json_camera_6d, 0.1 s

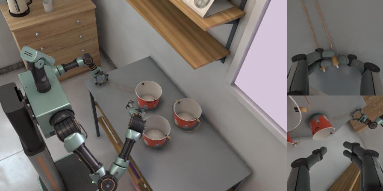R -42 62 1598, -3 -37 93, -88 -42 -20, 38, tips 0 -28 146, 12 27 146, -12 27 146. L -301 -96 2086, 42 70 58, -69 66 -30, 7, tips 0 13 129, 12 -9 130, -12 -13 130. Base. Camera 1576, 4 -63 -77
{"right": {"position": [-0.042, 0.062, 1.598], "rotation": [-0.465, 0.827, 0.316, -0.885, -0.423, -0.196], "gripper": 0.038, "thumb": [0.000, -0.028, 0.146], "index": [0.012, 0.027, 0.146], "middle": [-0.012, 0.027, 0.146]}, "left": {"position": [-0.301, -0.096, 2.086], "rotation": [0.592, 0.279, -0.756, -0.691, 0.659, -0.297], "gripper": 0.007, "thumb": [0.000, 0.013, 0.129], "index": [0.012, -0.009, 0.130], "middle": [-0.012, -0.013, 0.130]}, "base": [0.000, 0.000, 0.000]}

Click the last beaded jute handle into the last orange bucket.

{"right": {"position": [-0.041, 0.062, 1.598], "rotation": [-0.465, 0.827, 0.316, -0.885, -0.423, -0.196], "gripper": 0.038, "thumb": [0.000, -0.028, 0.146], "index": [0.012, 0.027, 0.146], "middle": [-0.012, 0.027, 0.146]}, "left": {"position": [-0.296, -0.115, 2.068], "rotation": [0.592, 0.272, -0.759, -0.686, 0.665, -0.296], "gripper": 0.004, "thumb": [0.000, 0.012, 0.128], "index": [0.012, -0.008, 0.130], "middle": [-0.012, -0.011, 0.129]}, "base": [0.000, 0.000, 0.000]}
